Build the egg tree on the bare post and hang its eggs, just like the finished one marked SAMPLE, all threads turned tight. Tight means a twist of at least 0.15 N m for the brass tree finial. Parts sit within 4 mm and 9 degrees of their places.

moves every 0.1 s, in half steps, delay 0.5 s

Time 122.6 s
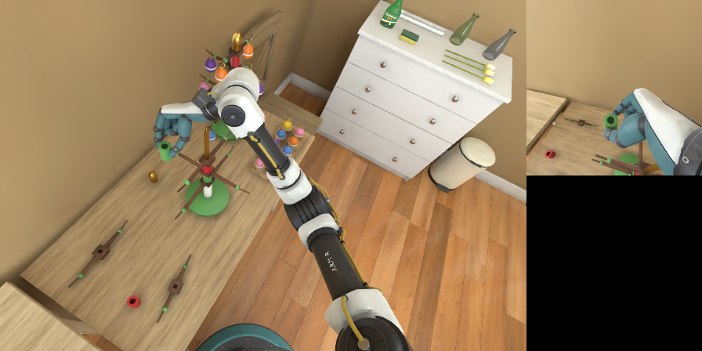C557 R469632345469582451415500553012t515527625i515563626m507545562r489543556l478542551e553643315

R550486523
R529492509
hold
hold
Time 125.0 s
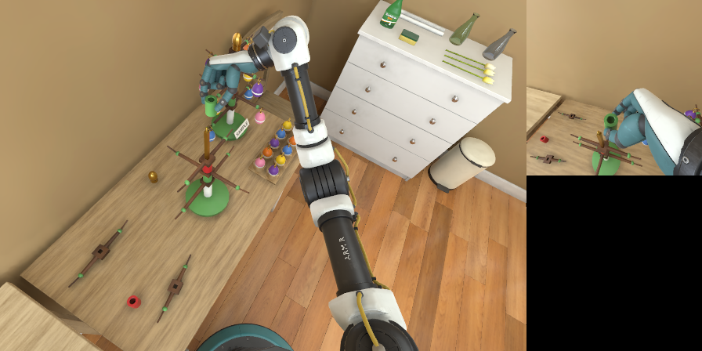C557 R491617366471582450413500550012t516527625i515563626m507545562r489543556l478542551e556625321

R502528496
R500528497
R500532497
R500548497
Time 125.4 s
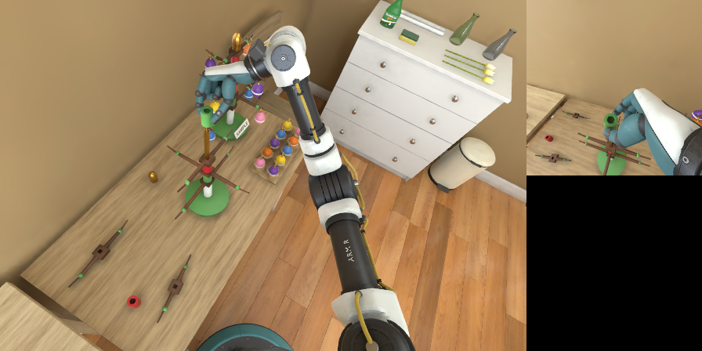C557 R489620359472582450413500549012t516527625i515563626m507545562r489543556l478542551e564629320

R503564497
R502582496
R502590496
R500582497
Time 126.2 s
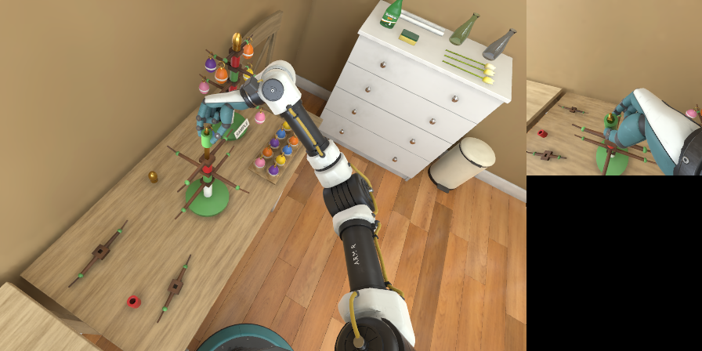C557 R489641359472582450413500549012t516527625i515563626m507545562r489543556l478542551e574633318

hold
R500496497
hold
hold
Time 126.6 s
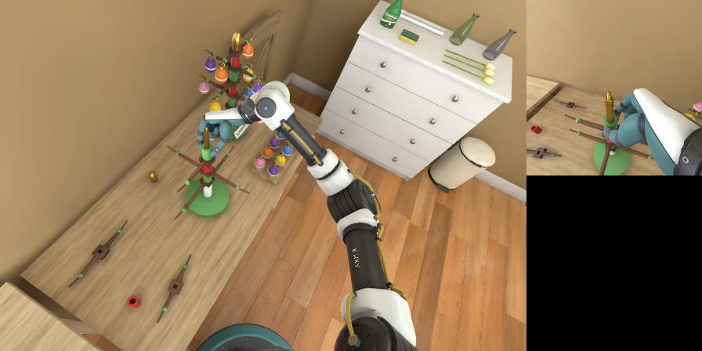C557 R489653359472582450413500549012t516527625i515563626m507545562r489543556l478542551e578636316

Rt500507498i501493498
Rt500501500i500500501
Rt500498500i500502500
Rt500496500i500504500
Rt500490500i500511499m500500502r500499502l500499501
Rt500486499i500516499m500498507r500499504l501498505
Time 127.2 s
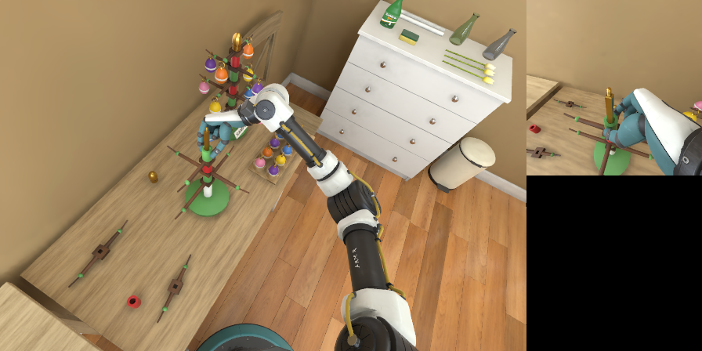C557 R489654359472582450413500549012t516527625i515563626m507545562r489543556l478542551e578637316

Rt500491499i500511499m500498508l500499503
Rt499497500m499499508r500499506l501498505
Rm499500505l501499504
Rm500500503r500499505
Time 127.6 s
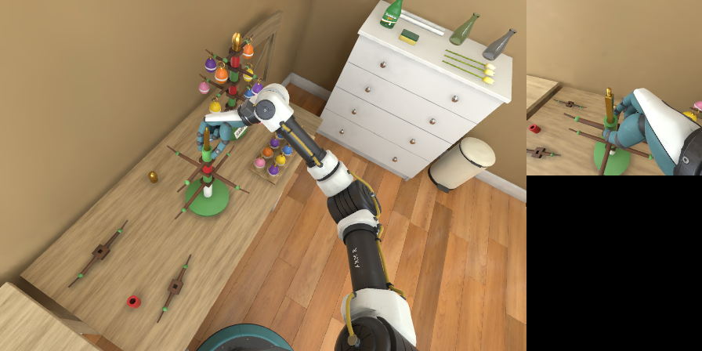C557 R489654359472582450413500549017t516524625i515567626m507545562r489543556l478542551e578637316

R503490500m500500502r500500502
R507482507r500500502l500500502
R510468520l500500501
R512456535501502499500
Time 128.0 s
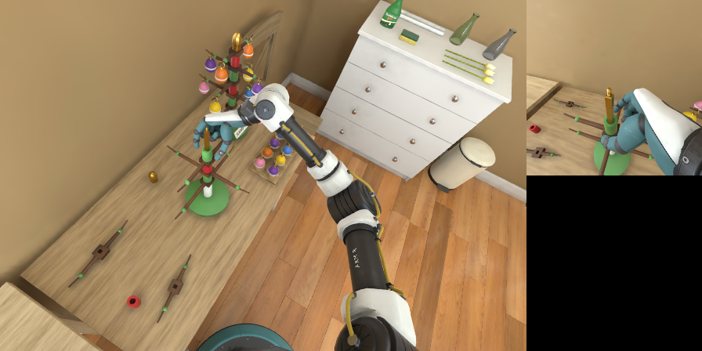C557 R489654359472582450413500549033t515514624i515580625m506543572r490541563l478539557e578637316

R497456542504506499500
R475470544504512499500
R443492538506514498500
R412508525509514492500
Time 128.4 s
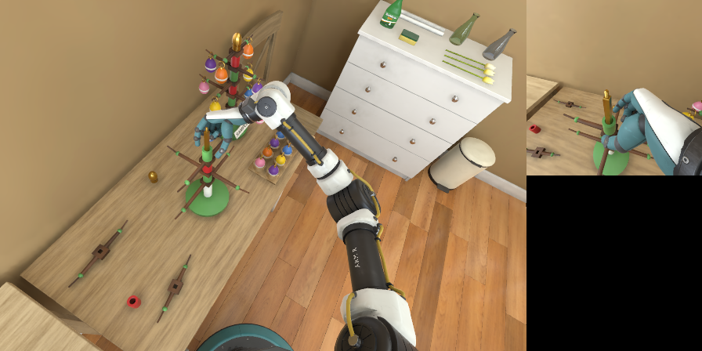C557 R490652360472582450413500549032t515514625i515580625m506543574r490541566l478539559e578636316

R394522501511506488500
R391532477511498485500
R398538457509488484500
R404540443508482485500
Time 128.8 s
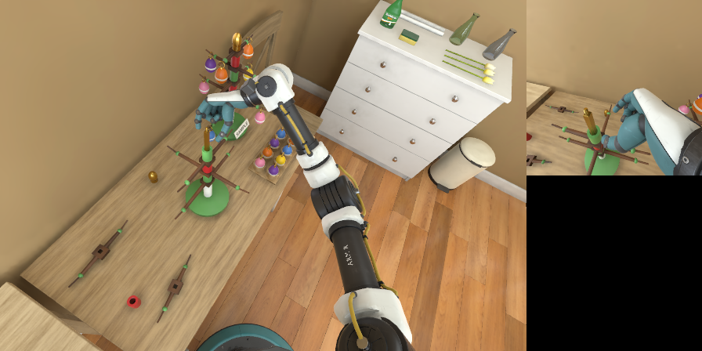C557 R488645369470583453416499554032t515514625i515580625m506543574r490541566l478539559e567636318

R412540434508478485500
R415544428508478485500
R419546424506478486500
R425550422505480488500
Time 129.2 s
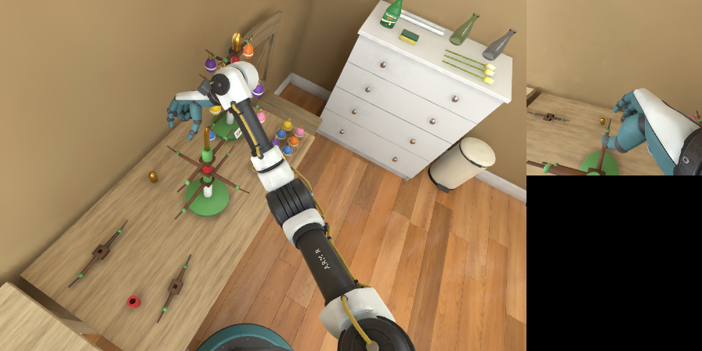C557 R465652369478588459416504554032t515514625i515580625m506543574r490541566l478539559e535639312

R432554421503482492500
R438560421502486496500
R446564425500492500500
R451570423497496505500
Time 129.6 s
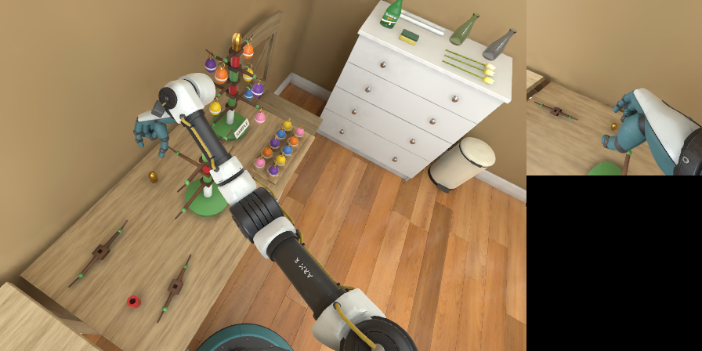C557 R450661358492591460410510543032t515514625i515580625m506543574r490541566l478539559e521638306

R455574425495502510500
R461578425494506511500
R467582427491508514500
R473582430491512516500
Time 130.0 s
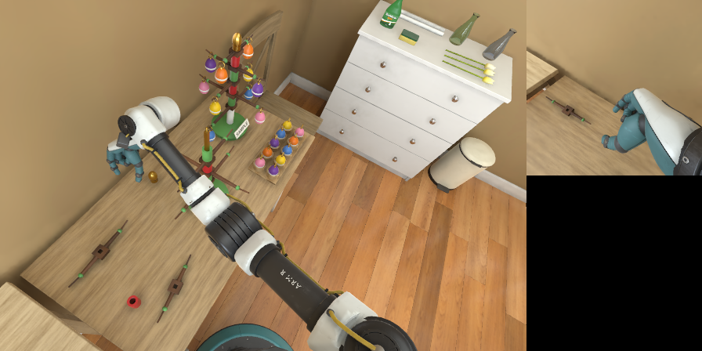C557 R436673343501592461406515532032t515514625i515580625m506543574r490541566l478539559e510640297

R478578436489514518500
R485566444491514516500
R491550460492512512500
R495536470494510511500
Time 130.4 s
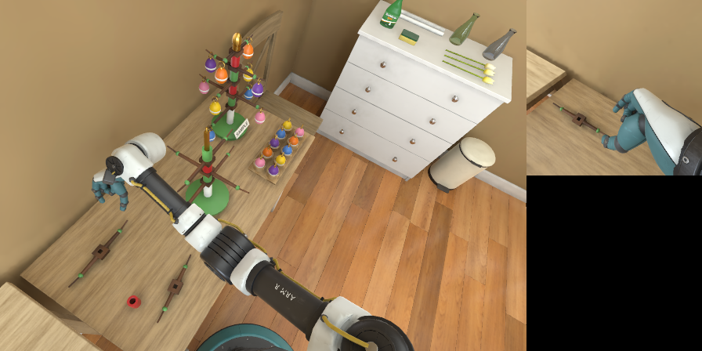C557 R426689328495590458406510533032t515514625i515580625m506543574r490541566l478539559e508651287

R498520483495508507500
R499508490
hold
hold
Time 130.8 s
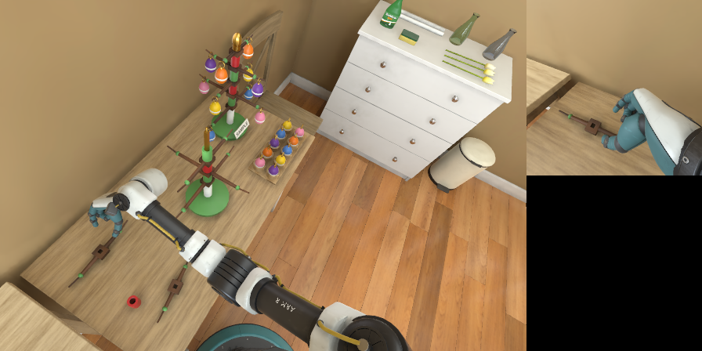C557 R421704316481586453409502541032t515514625i515580625m506543574r490541566l478539559e513663278

hold
hold
hold
R501494499
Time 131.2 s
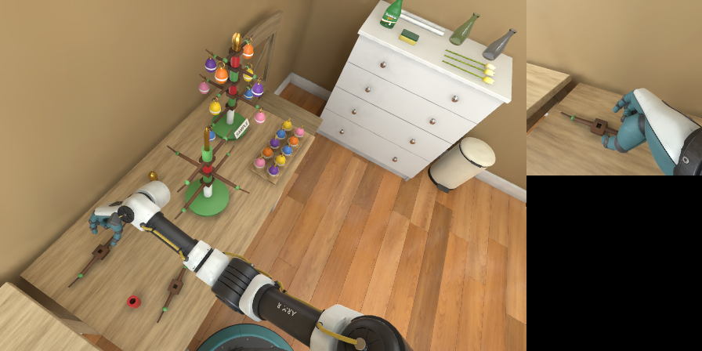C557 R420708313476584451411500545032t515514625i515580625m506543574r490541566l478539559e516668275

hold
R500496500
hold
hold
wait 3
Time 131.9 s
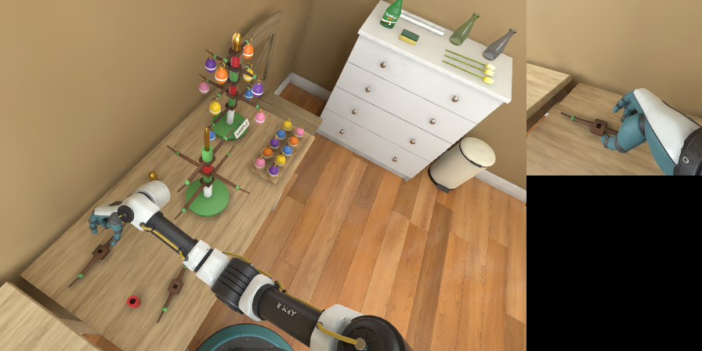C557 R420708313476584451411500545032t515514625i515580625m506543574r490541566l478539559e515667275

hold
R499504493
R497512487
R491526478
R487536474501500501500
R488540471
R490538474
R491528478
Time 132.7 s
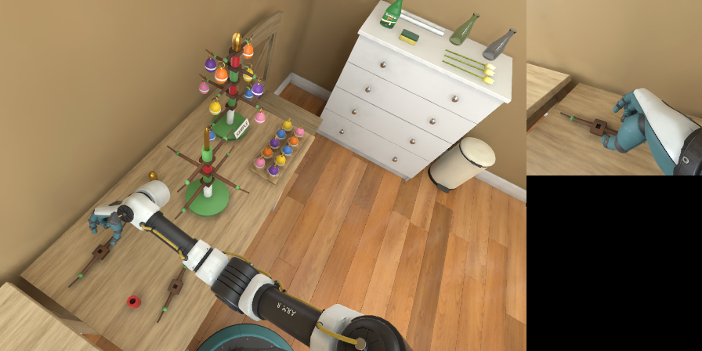C557 R420709313476584451411500545032t515514625i515580625m506543574r490541566l478539559e515667275

R495518486
R498506491
hold
hold
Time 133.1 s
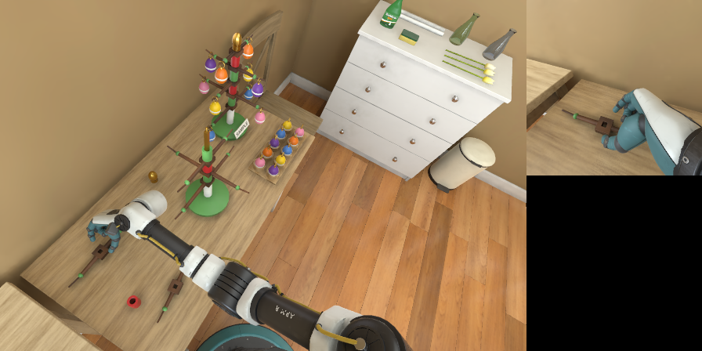C557 R417717308475584451411500545032t515514625i515580625m506543574r490541566l478539559e513668271

R501496499
hold
Rt500505499i500495500
hold
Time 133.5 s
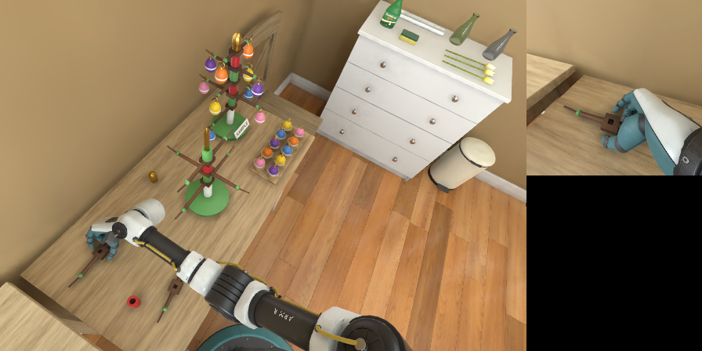C557 R416721306475584451411500545032t515514625i515580625m506543574r490541566l478539559e512667271

Rt500505500
Rt500504500i500496500
Ri500496500
Rt500504500i500496500
Ri500496500
Rt500503500i500496500
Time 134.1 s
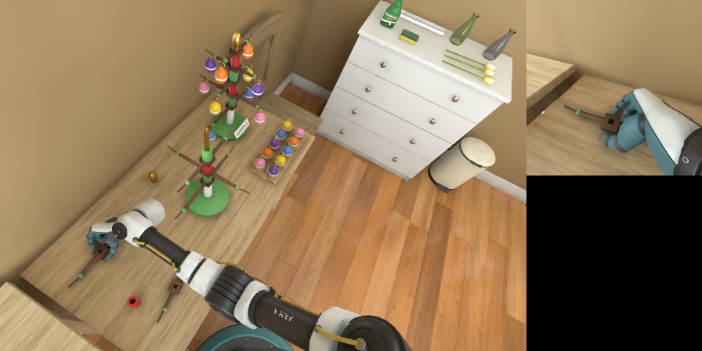C557 R416721306475584451411499545026t515518624i515576625m506543574r490541566l478539559e512667271

Rt500504500i500496500
Rt500501500i500499500
Rt500505499i500495499m500500499r500500499l501500499
Rt501509498i501491498m500500497r500500497l501500497
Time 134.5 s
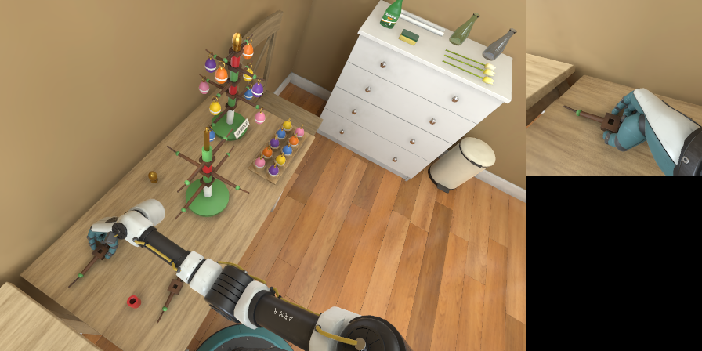C557 R416721306475584451411499545020t515522624i515572625m506543574r490541566l478539559e512667271

R500490497t501511497i501489497
R500476497t500511497i501488497m500500497r500500497
R502452496500502500500m500500497r500500497l501500498
R506426498501504499500i501489498m500500497l501501498
R511404501501510499500t501511498m500500497r500500497l500501498
R523390501500518497500m500500497l500500498
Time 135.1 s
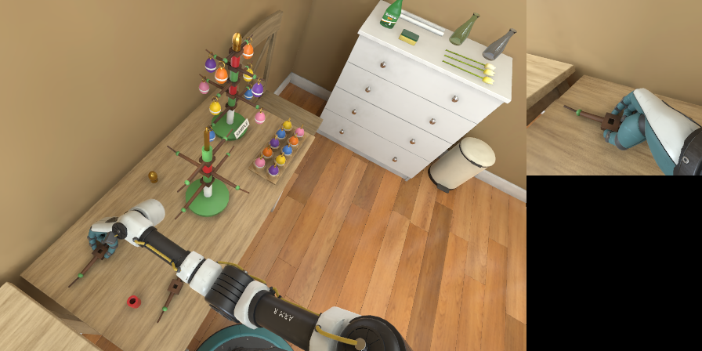C557 R416721306475584451411499545017t515525624i515569625m506543572r490541564l479539558e512667271

R532386503499526499500m500500497r500501497l500500498
R539384505499528499500
R542386508500526500500m500501497r500501497l500501498
R542384511500524500500
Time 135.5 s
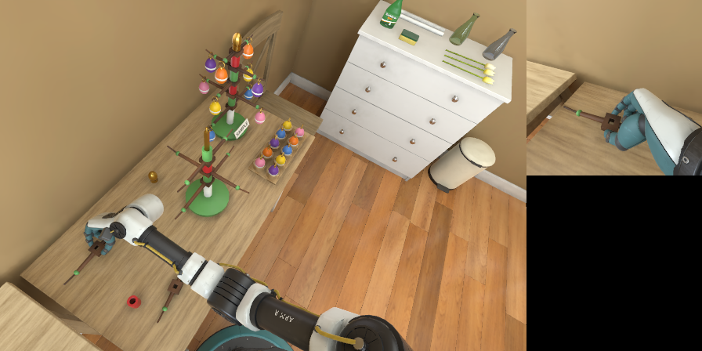C557 R417710306474584453412499547016t515525624i515569625m506543568r490540561l479540555e514669269

R540390512500524500500
R538394512500522500500m500501499r500501499l500501499
R532414509500518500500
R521438505500512500500
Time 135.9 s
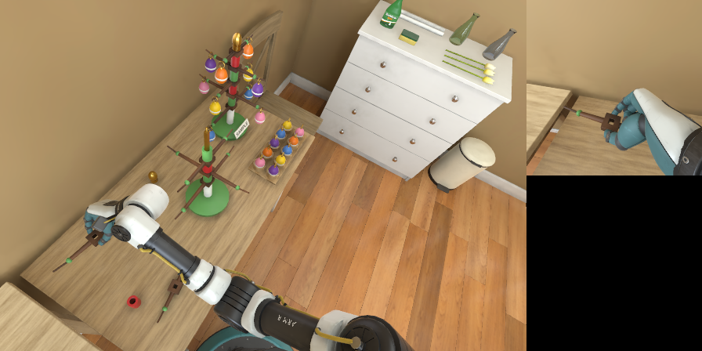C557 R423688308467584458421500562016t515525624i515569625m506543565r490541558l479540553e518673266

R513464502500506500500
hold
hold
hold
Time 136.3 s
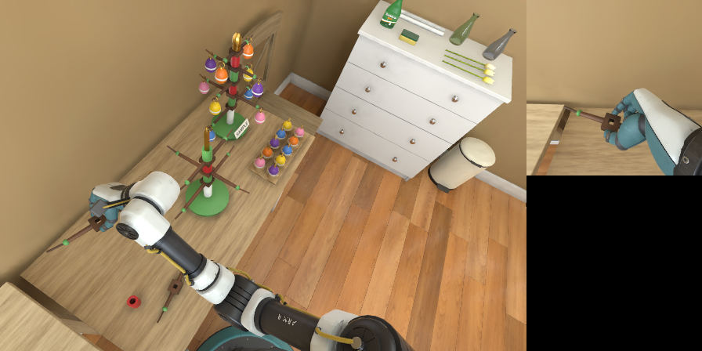C557 R431667311460584464432500574017t515525624i515569625m506545563r490542556l478541551e517673267

hold
hold
R500496497 B498502500
B494509500
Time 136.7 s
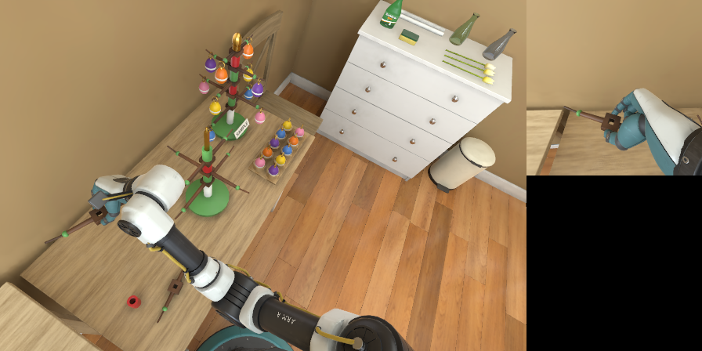C557 R433661311458584465436500576017t515525624i515569625m506545563r490542556l478542551e516671268

B487519501
B480529501
R501492486501500501500 B475536501
B472540501
B471542501
B471542501
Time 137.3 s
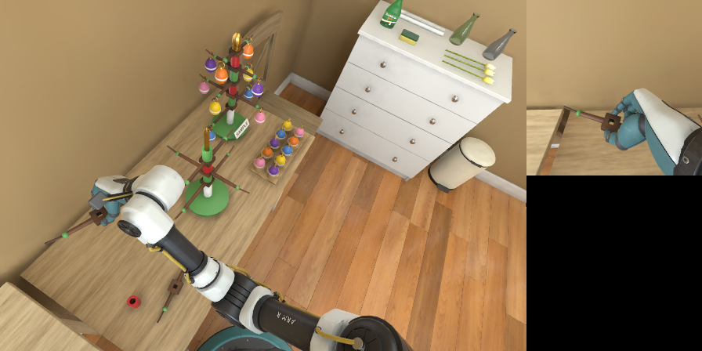C557 R433661311459584465435500576017t515525624i515569625m506545563r490542556l478542551e516671267

B473539501
B476534501
B482526501
B489517500
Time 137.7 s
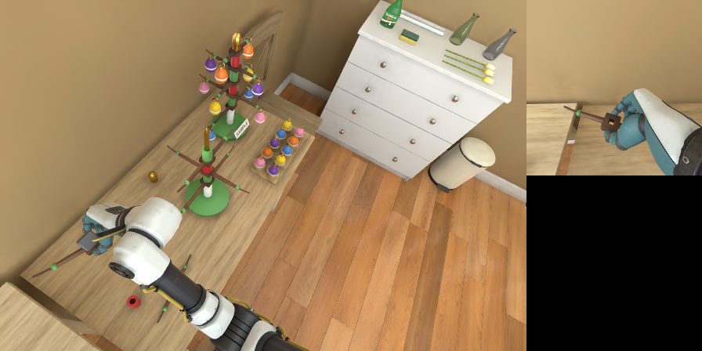C557 R434660291458584465435499576017t515525624i515569625m506545563r490542556l478542551e518672248

B495507500
hold
hold
hold
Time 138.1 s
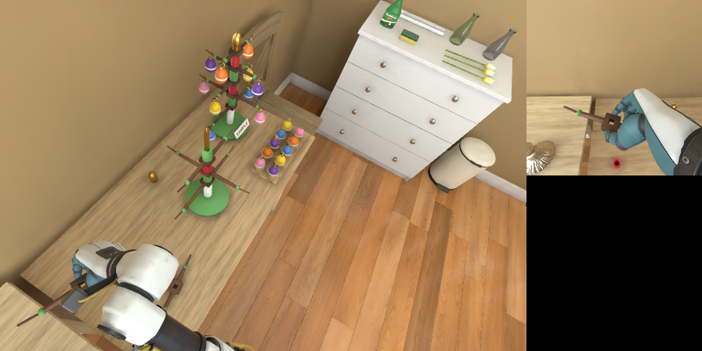C557 R436660269458584465435499576017t515525624i515569625m506545563r490542556l478542551e520671226

hold
hold
hold
hold
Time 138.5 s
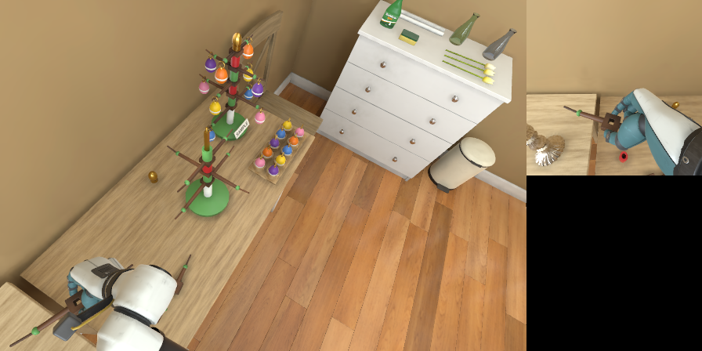C557 R437661265458584465435499576017t515525624i515569625m506545563r490542556l478542551e521671223

hold
hold
hold
R507492505500504500500
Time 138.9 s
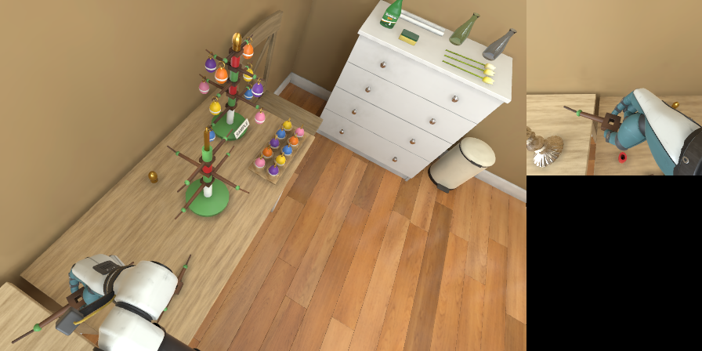C557 R437661266458584465435499576017t515525624i515569625m506545563r490542556l478542551e520671223

R516486518500508500500
R530478540500516500500
R542470559500524500500
R552462574501530501500
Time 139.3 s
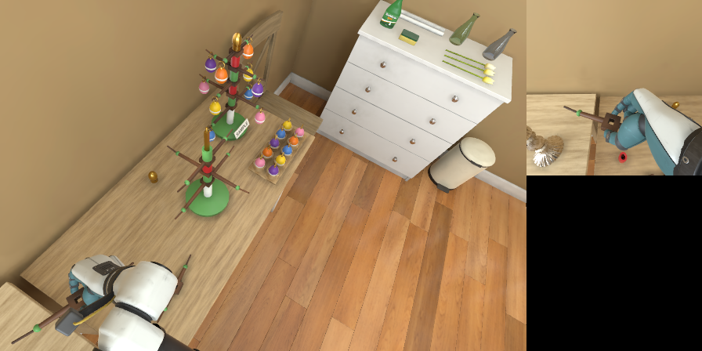C557 R437661266458584465435499576017t515525624i515569625m506545563r490542556l478542551e520671223

R556458581501532501500
R559456584500534500500
R557454583500534500500
R559454581500534500500
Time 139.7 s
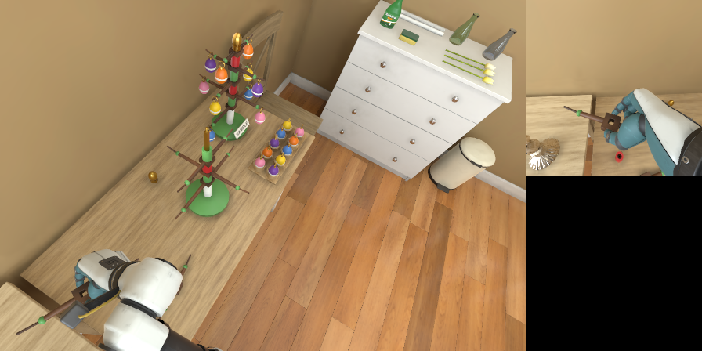C557 R441658272456584468441500581017t515525624i515569625m506545563r490542556l478542551e524671229

R559456581500534500500
R559454581500534500500
R559454581501534501500
R560452580501536501500
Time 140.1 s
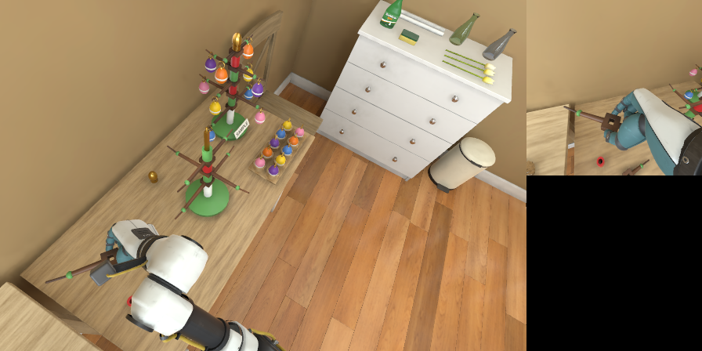C557 R451652287450583477458499591017t515525624i515569625m506545563r490542556l478542551e530669238

R560450580500536500500
R560450580501536499500
R559452579501534499500
R559456579501534499500
